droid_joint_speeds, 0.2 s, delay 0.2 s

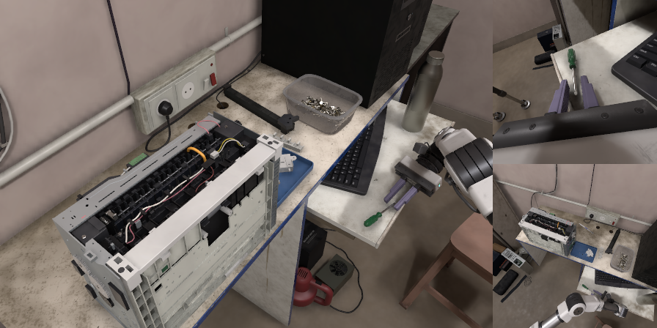R joints 29 110 139 73 -106 -113 22, 664 -296 688, 23 86 -46, 97 -26 1, 22. Torso joints 400. Camera 543 493 1521, 44 -57 -70, -80 -60 -1

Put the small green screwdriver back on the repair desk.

[0.00, -0.03, 0.00, -0.01, 0.01, 0.01, -0.01, 0.80, 0.000]
